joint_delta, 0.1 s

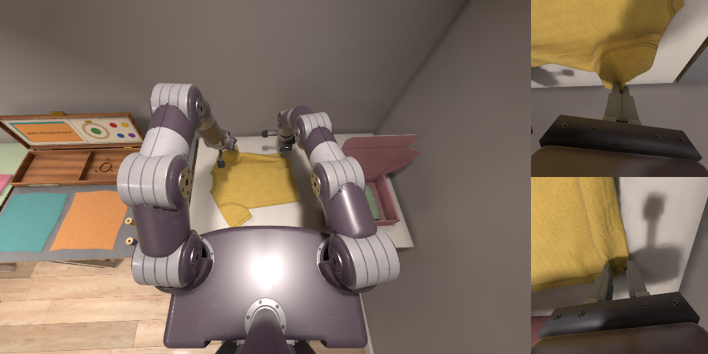R joints -11 81 5 51 -1 44 94, 580 -87 816, -1 -1 -100, 99 13 -1, 27. L joints -3 42 33 87 1 -12 -10, 563 162 898, 51 -2 -86, 20 98 9, 4. Torso joints 786. Base. Head 0 62. Camera 9 0 1643, 47 0 -88, 0 -100 0

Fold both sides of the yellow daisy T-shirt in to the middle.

R490514494485500506514501 L500500500500501500499497 B500500500
